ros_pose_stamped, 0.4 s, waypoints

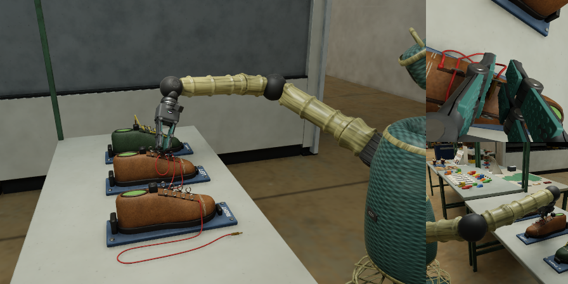R 873 -247 970, 14 64 -76, 91 21 35, 16. Camera 767 969 1426, -6 -94 -35, -100 7 -1
pose: {position: {x: 0.8726, y: -0.2467, z: 0.9696}, orientation: {x: -0.541, y: -0.766, z: -0.322, w: 0.134}}
gripper: {position: 0.0161}

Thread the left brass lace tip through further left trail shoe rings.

pose: {position: {x: 0.8751, y: -0.2496, z: 0.9633}, orientation: {x: -0.532, y: -0.761, z: -0.338, w: 0.154}}
